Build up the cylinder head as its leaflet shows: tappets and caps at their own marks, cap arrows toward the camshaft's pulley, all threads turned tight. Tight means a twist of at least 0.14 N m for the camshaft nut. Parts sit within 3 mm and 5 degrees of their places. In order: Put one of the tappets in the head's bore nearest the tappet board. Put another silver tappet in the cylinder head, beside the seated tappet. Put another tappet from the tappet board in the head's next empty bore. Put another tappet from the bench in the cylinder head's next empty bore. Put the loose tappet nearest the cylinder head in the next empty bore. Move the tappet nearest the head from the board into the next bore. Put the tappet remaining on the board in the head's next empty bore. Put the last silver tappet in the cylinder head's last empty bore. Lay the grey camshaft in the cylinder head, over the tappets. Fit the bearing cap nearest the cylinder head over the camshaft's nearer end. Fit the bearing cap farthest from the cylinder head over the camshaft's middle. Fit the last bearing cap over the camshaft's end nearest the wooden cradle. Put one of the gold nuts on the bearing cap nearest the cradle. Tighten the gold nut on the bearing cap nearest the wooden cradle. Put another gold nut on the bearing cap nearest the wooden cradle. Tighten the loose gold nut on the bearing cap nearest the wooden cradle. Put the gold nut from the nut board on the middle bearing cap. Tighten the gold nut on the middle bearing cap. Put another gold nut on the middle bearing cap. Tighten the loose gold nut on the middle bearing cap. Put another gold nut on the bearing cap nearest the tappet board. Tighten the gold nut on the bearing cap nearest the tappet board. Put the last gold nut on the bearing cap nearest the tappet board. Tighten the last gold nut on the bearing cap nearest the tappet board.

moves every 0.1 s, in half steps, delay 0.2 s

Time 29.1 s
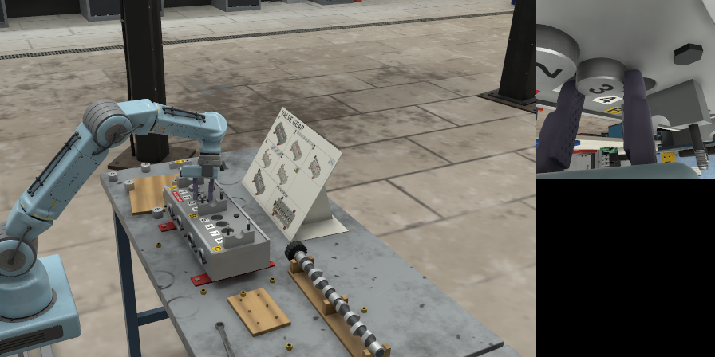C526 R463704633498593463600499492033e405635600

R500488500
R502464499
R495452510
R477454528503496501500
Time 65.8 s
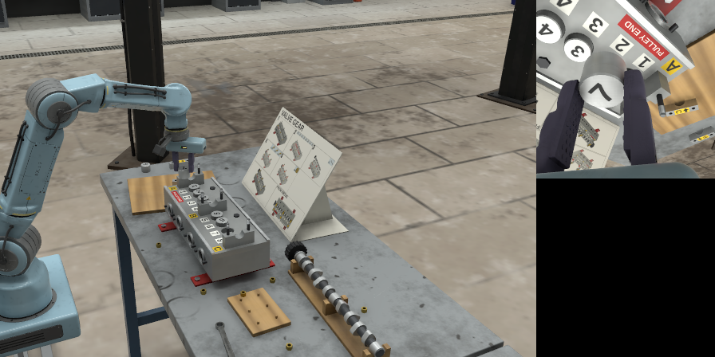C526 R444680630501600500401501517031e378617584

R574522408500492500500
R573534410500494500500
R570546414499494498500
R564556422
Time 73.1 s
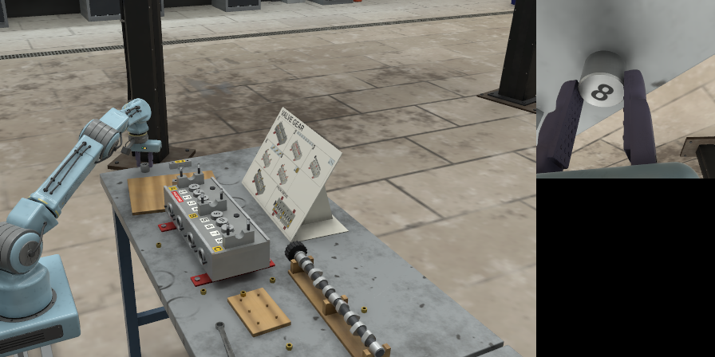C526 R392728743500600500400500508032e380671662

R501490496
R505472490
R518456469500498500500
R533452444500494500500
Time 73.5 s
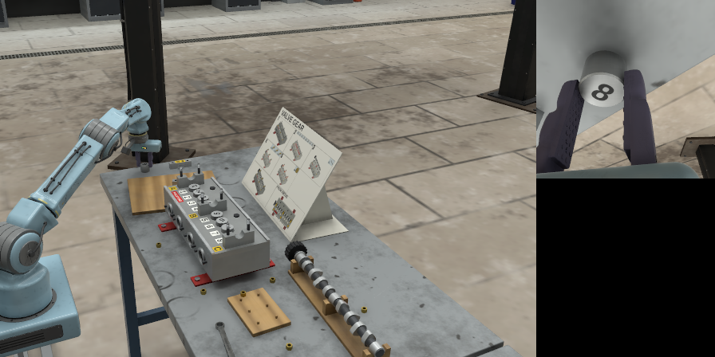C526 R392727742500600500400500508031e380671662

R545450421500492500500
R547448410500492500500
R551446407500492500500
R551448407498492501500
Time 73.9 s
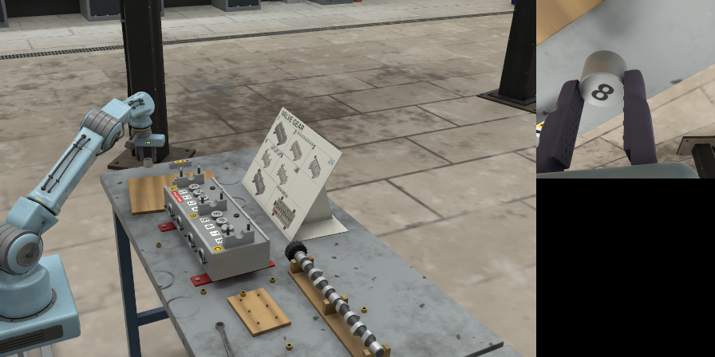C526 R398718731500600500400500505031e386658651

R551448407498490501500e524442415
R551448407500490500500
R553448406500492500500
R549448407500492500500
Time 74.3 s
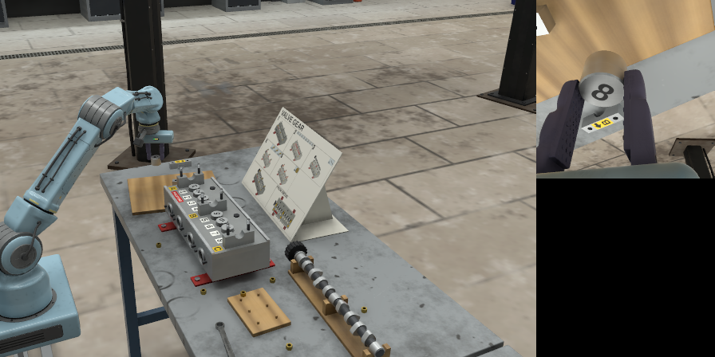C526 R409706711500600500400500498031e392642633

R553446406500490500500
R551448407498492501500
R553448406498492501500
R551450409500490500500
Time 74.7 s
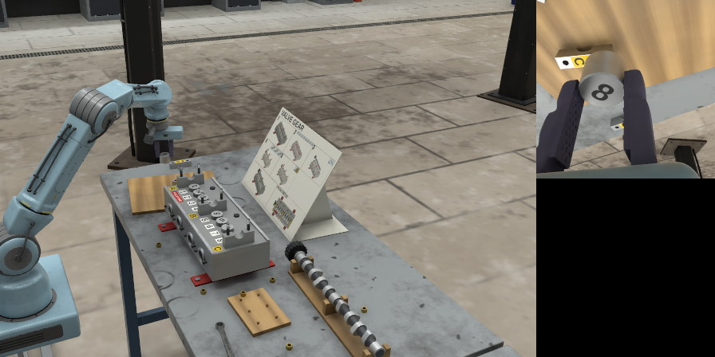C526 R420695690501600501400501491031e392631615

R552452404500490500500
R553460402500492500500e491480438
R555470399500492500500
R557482399500490500500
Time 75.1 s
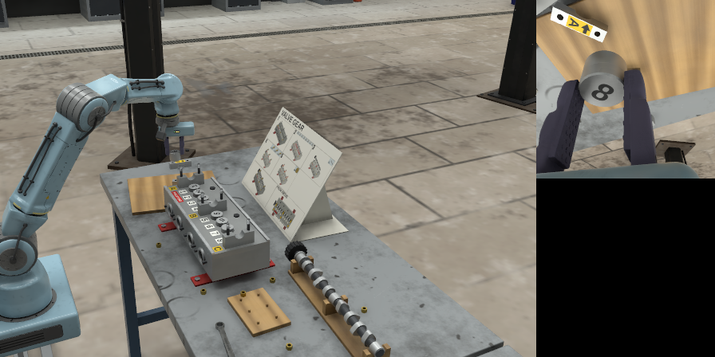C526 R432684669501600500401501484031e389625600

R555488399500490500500
R557496394500490500500
R557500394500490500500
R556500397498490501500
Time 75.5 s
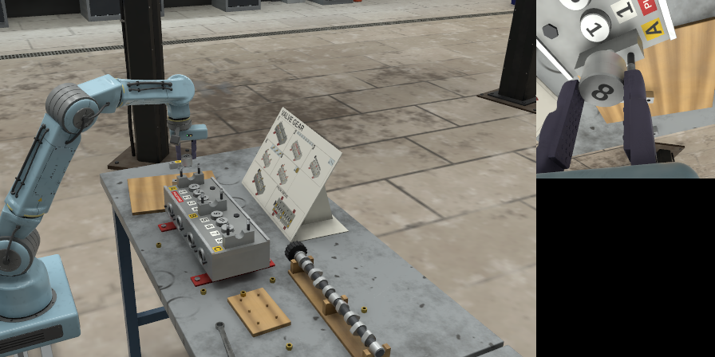C526 R444680647501600500403501477031e388622588

R558502396498492501500
R558504396500492500500
R554508397500490500500e519510454
R554514397500490500500
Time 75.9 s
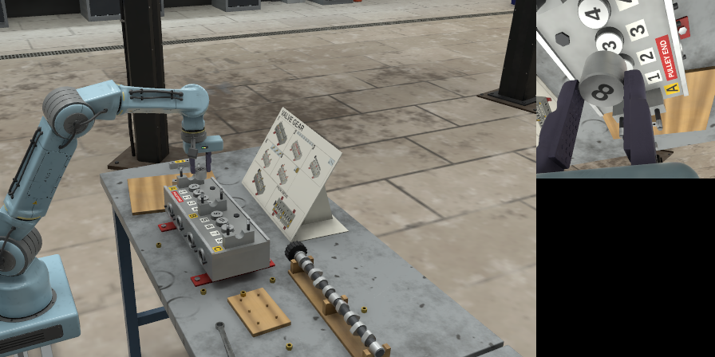C526 R456680624501600500405500470031e389621579

R558520396500490500500
R557524399499490498500
R552530404499492498500
R547538414500492500500
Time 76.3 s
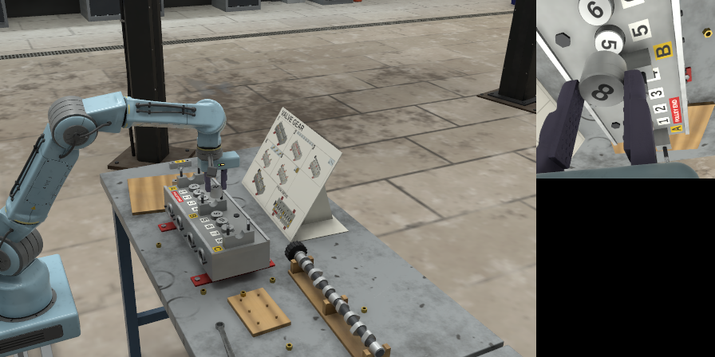C526 R469683602500600500407500463031e394624570

R536550434500494500500
R518558463
R505546488
R501520497
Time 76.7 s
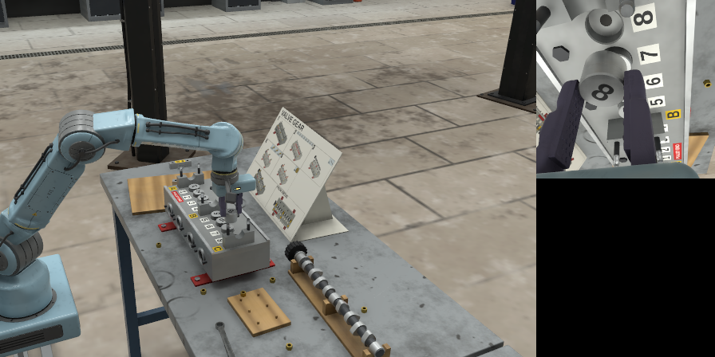C526 R479691583500600500409500458031e401630562

R500504500
hold
R499500503500498500500
hold
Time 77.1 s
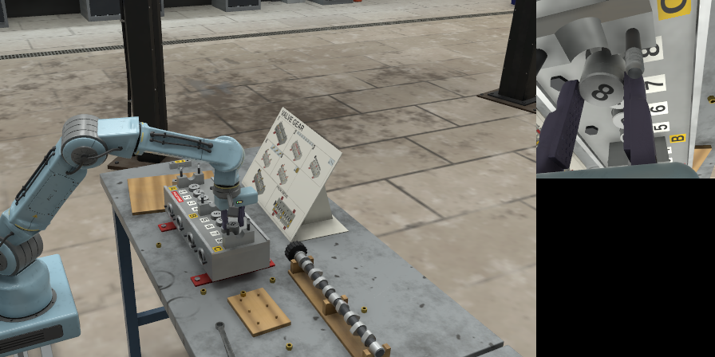C526 R479697581501600500409501458031e402631561

R500498500
hold
R500508500
R502522499
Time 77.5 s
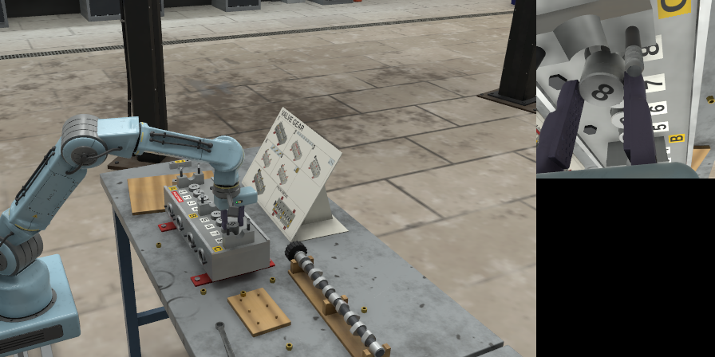C526 R479697582501600500410501457031e402631561

R502532499
R500532500
R498524501
R500512500
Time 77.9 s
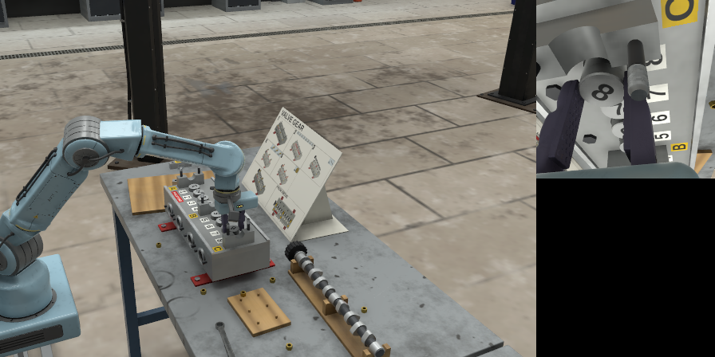C526 R480701582501600500410500457031e403632560

hold
hold
R500500500500500500510
R500500500500500500507
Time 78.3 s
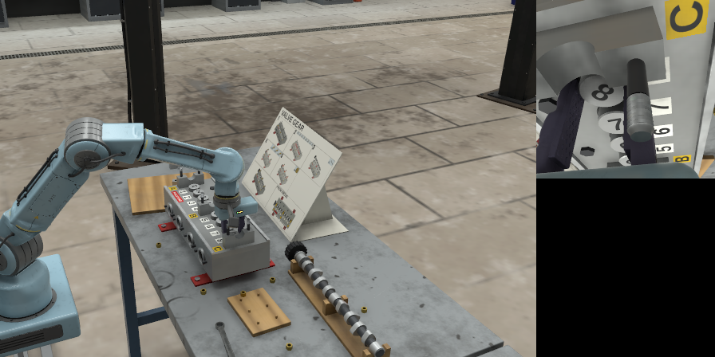C526 R480705582501600500410501457031e404633560

hold
hold
R500486500
R497460499
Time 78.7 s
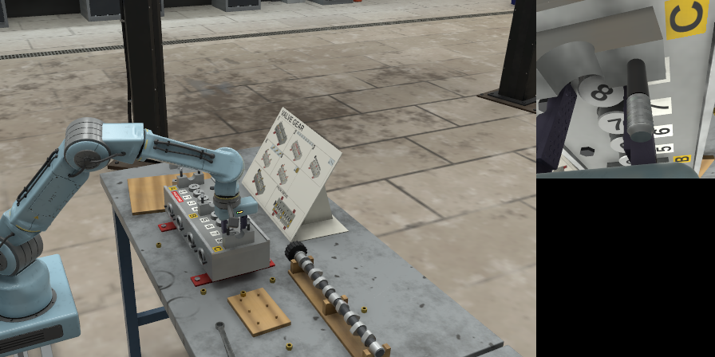C526 R480705582501600500410501457039e404633560

R504434492501500497500
R517414486503500495500
R540418475505502488500
R563438461509502481500
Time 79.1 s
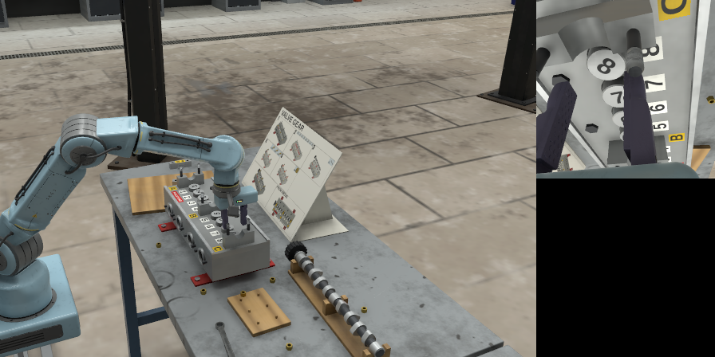C526 R480694581502600500410502457039e402631561

R586468446511502476500e532534467
R598504438513502473500e543548455
R600536438514502471500
R593560442512502471500
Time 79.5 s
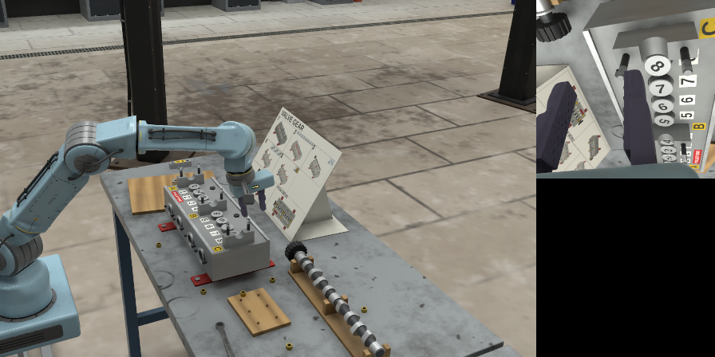C526 R495683571517598507411519459039e405634558

R588576446513504473500
R585584449513504475500
R581586450511502476500
R578584453509502474500
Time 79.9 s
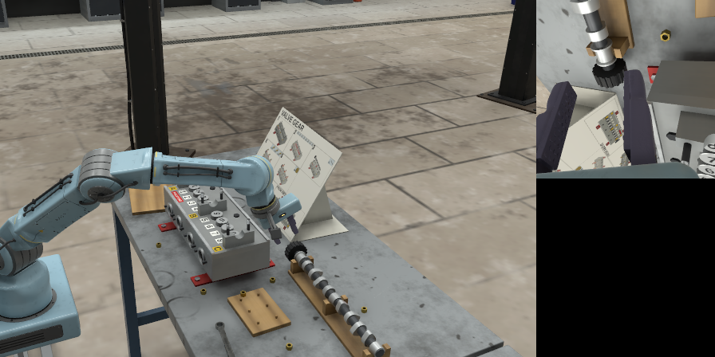C526 R515696559536592515416539463039e414646548

R572578457509502476500
R558562465509500482500
R537542478507500487500
R516520491
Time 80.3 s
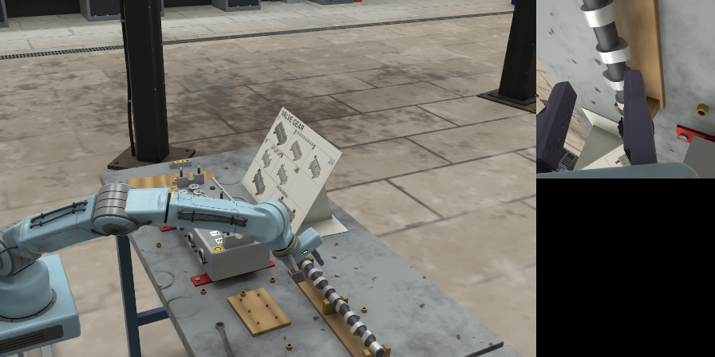C526 R531712549551583521423555468039e423662539

hold
hold
hold
R504508511500500500487
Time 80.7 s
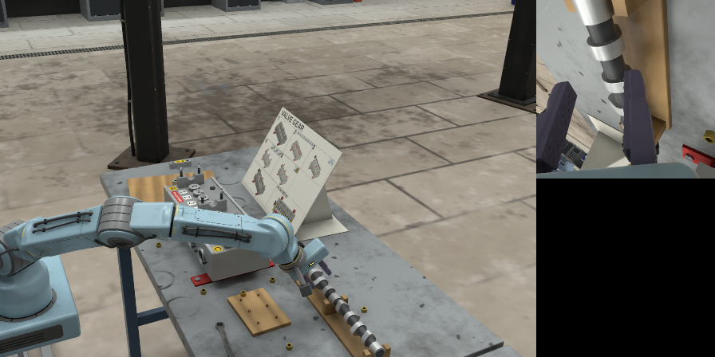C526 R534716547554581523425559469039e425669537

R508516525
R512522524
R513522515
R515524508
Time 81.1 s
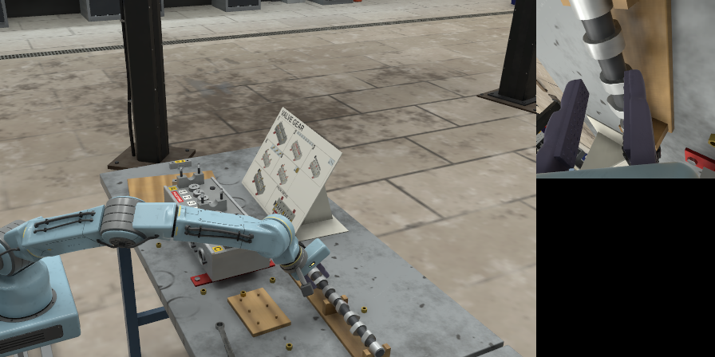C526 R535718550554581523425559469026e426670538

R517526507
R517526507
R514522506
R508512504
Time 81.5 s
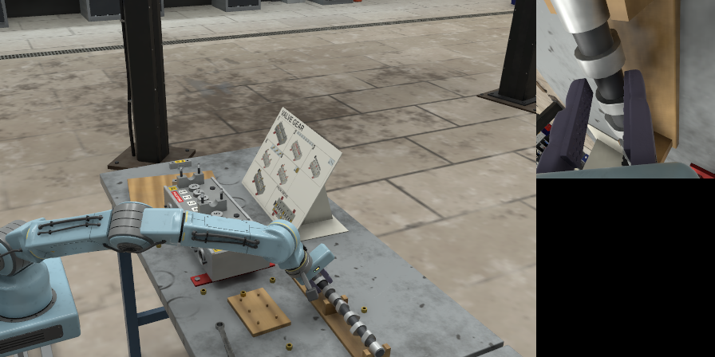C526 R539723552554581523425559469026e429674541

R503504501
hold
R500500500
R500500500
R503496495
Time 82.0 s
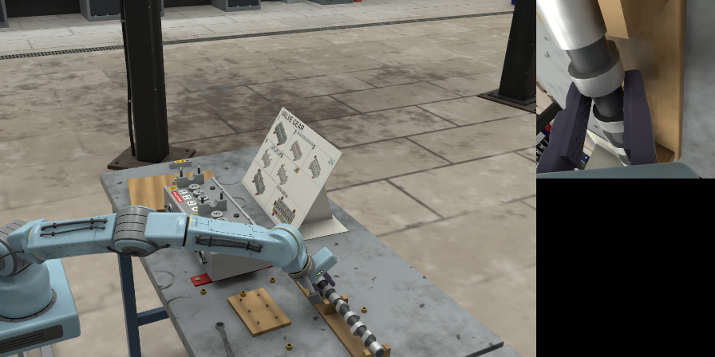C526 R540726552554581523425559469026e431678542

R505496490
R504498492
R501500497
hold
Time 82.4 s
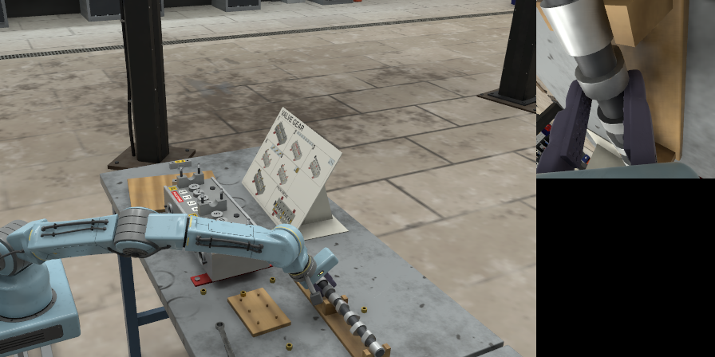C526 R541725551554581523425559469026e432679542

hold
R501500497500502500474
hold
hold
hold
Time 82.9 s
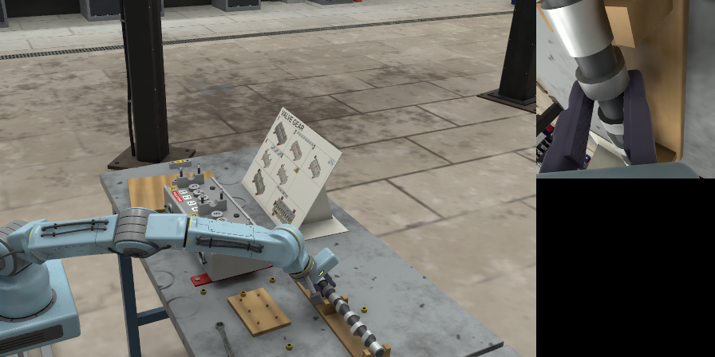C526 R541725551554581522425559469021e432679543

hold
hold
R501486497
R501460497
R501434497499500498500
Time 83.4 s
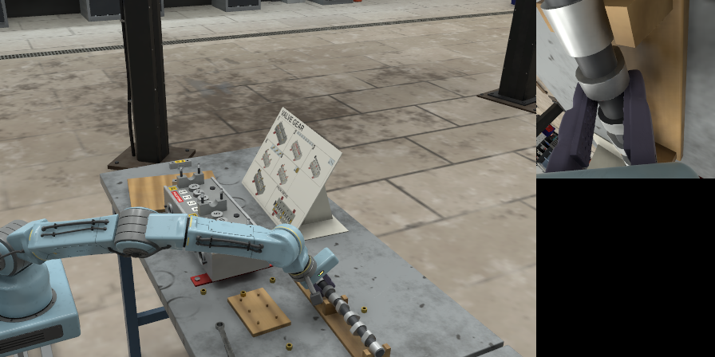C526 R541725551554581522425559469021e432679543

R500412500
R497416499
R497450499
hold
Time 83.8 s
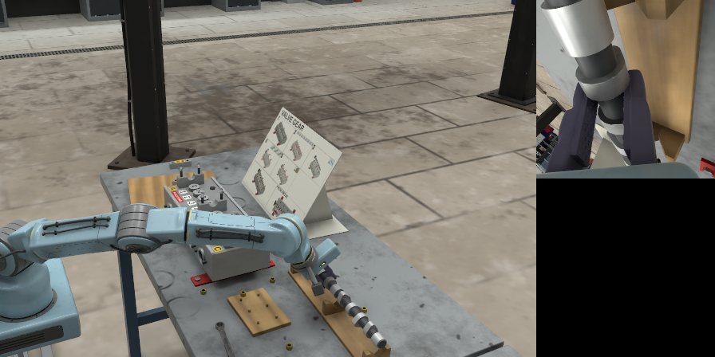C526 R541716551553582522424558469020e432677546

hold
hold
R497484499501500496500
R496482501
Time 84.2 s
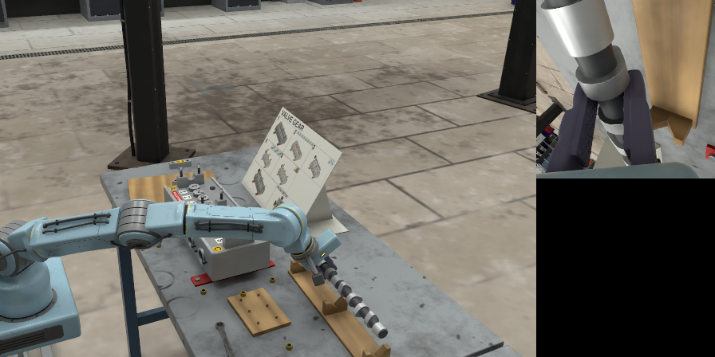C526 R541712551553582522424558469020e432676547

R483468512
R468450525
R454440540501498497500
R445440551
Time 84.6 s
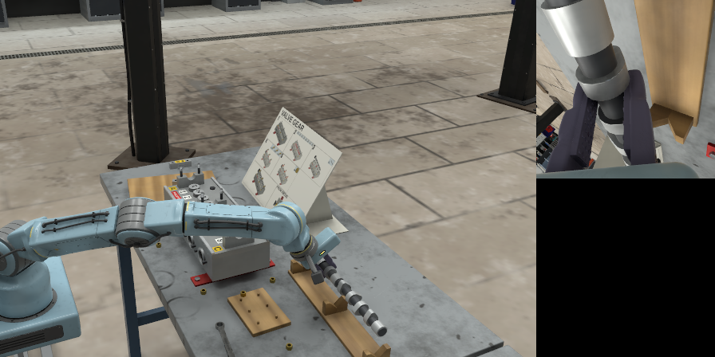C526 R540710552554581522425558469020e431673546

R439440554e446422489
R439438552501496497500e448428495
R441438552
R441438552
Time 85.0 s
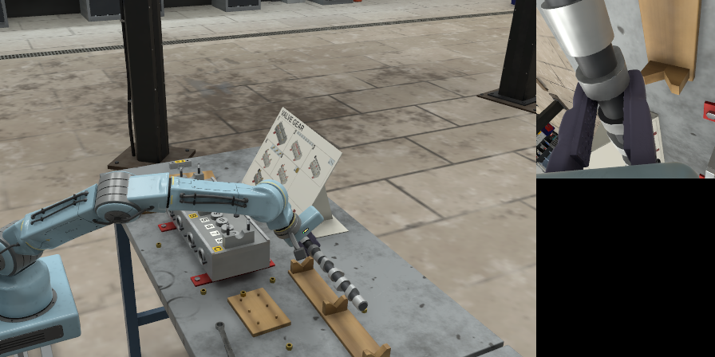C526 R529700562554581522425558469021e421656544

R441438554
R441438554
R443442553501496497500
R441440554
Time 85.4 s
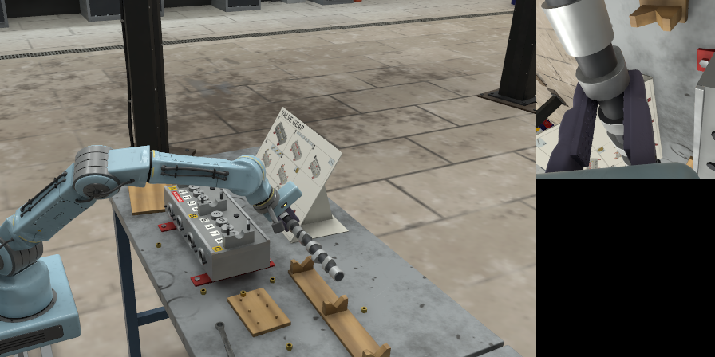C526 R517690574554581523425558468020e410642547

R441444552
R439450554
R436456557
R435464560501496496500
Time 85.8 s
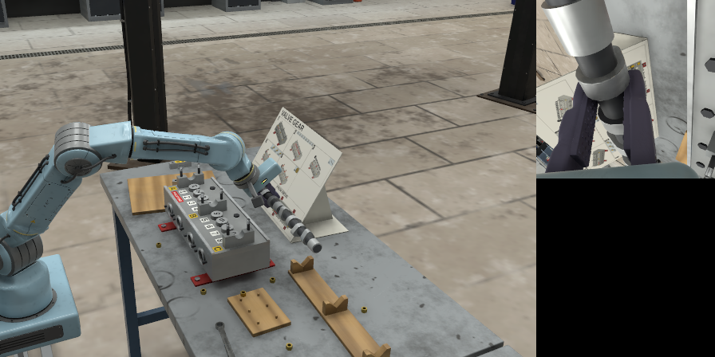C526 R505680586554581524426559468020e399631552

R433472561
R433480561
R434486562
R432488563
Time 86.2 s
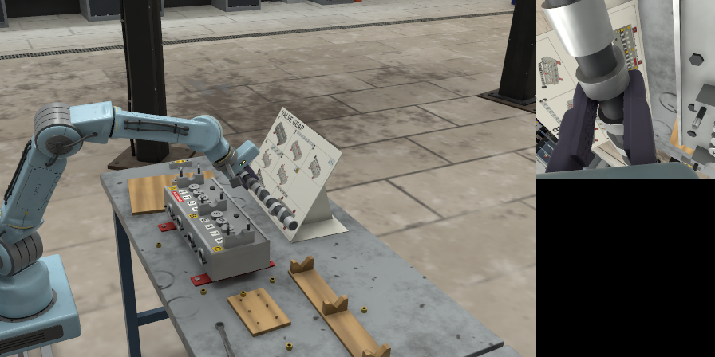C526 R491674599554580525427559466020e388623559

R433490561499496498500
R433492561
R435496560
R436504557501498497500
